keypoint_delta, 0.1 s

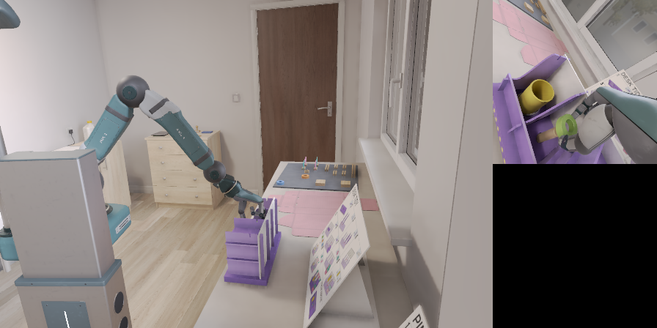R 1 532 1099, 8 99 -10, 97 -6 22, 24, tips 16 19 124, 16 72 125, 7 44 63. Base. Camera 669, -1 28 96, 100 5 0

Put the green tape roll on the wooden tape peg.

R500519500515499503486501496t501514497i501486497m500500500 B500500500
